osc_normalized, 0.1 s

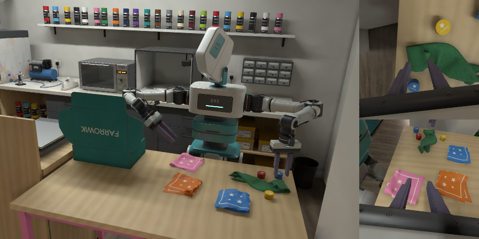R 398 -171 164, -1 76 -64, 100 1 -1, 41. L 439 386 82, 0 2 -100, 31 -95 -2, 44. Base. Camera 1768 224 747, -92 -24 -32, -27 96 4

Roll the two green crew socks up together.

[0.000, 0.000, 0.000, 0.000, 0.000, 0.000, 0.36, -0.006, 0.016, 0.001, -0.033, -0.014, 0.000, 0.31, 0.000, 0.000, 0.000]
